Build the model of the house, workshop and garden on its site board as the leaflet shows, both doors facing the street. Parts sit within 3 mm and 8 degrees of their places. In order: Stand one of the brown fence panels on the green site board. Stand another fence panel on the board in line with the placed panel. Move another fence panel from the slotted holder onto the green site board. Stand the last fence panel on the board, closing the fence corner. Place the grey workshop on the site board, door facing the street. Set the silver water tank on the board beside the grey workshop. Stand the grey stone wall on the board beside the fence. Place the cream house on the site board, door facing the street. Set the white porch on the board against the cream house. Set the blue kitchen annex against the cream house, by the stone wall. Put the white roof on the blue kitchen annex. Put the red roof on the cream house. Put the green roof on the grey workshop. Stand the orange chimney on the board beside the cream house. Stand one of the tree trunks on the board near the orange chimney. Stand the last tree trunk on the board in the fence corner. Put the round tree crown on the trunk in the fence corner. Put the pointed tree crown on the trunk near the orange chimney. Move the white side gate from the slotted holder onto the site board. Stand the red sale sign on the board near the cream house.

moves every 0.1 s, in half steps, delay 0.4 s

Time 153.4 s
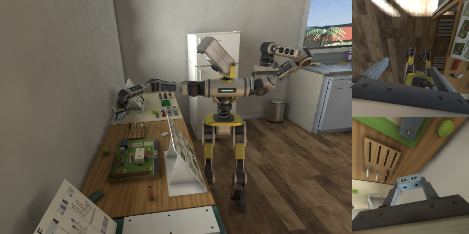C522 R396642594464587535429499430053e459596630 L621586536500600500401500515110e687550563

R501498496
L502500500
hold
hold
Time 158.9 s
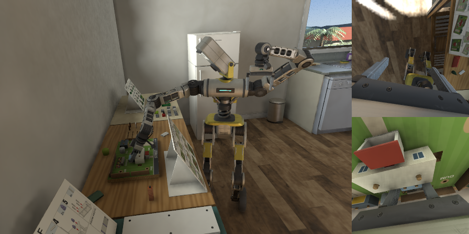C522 R425682524450586495510500400055e460617596 L614586533500600500403500524110e681551553

R500486500
R500470502
R499452514
R500444533501502496500
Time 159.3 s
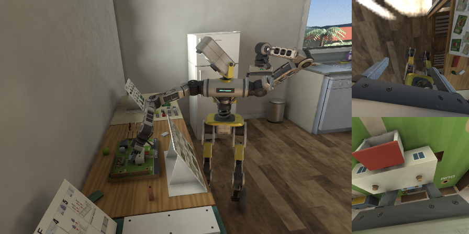C522 R425682524449586495509500400064e460617596 L614586533500600500403500524110e681551553

R505456564501508492500
R510476591500512488500
R516490604501514484500
R522496606501516482504
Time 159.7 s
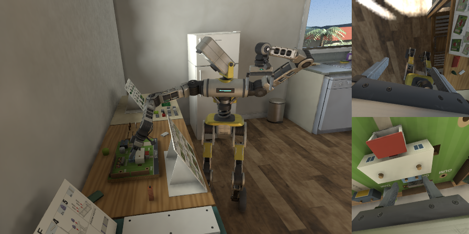C522 R425675526449586495509500400064e459614598 L614586533500600500403500524110e681551553

R530500605499516482500
R534504604499516482503
R539506600499516482500
R543508599499516482504
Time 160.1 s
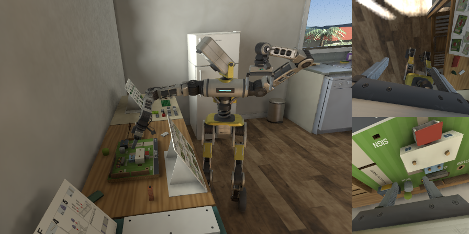C522 R428669545457590500500500400065e456608614 L614586533500600500403500524110e681551553

R549510598499516484500e527460578
R554510595499516484504e531464575
R559510590497516481500
R562512586497516481500
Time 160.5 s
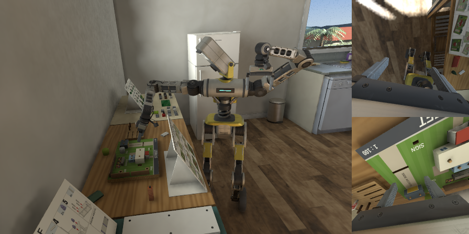C522 R435670567469595503489499401075e458599633 L614586533500600500403500524110e681551553

R564516585497516483500
R567516581495516483500
R572520576495516483500e549472554
R571524568495514485500
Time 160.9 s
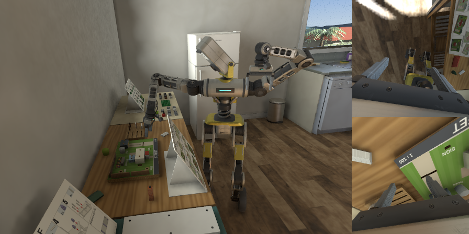C522 R447672588482598504477500403079e464590649 L614586533500600500403500524110e681550553

R562530552496510487500
R550532539497508491500
R530530524
R514524511
